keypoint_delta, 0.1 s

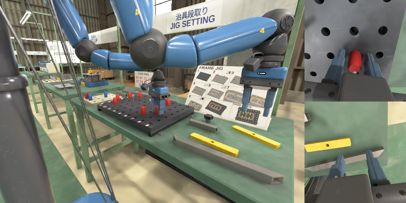R 306 144 400, 0 100 0, 72 0 -69, 42. L 27 245 661, 0 100 0, 56 0 -83, 40. Base. Camera 306, 0 29 96, 100 0 0

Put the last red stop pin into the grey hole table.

R500500500496500503503500497 L499497499501501501501501501 B500500500
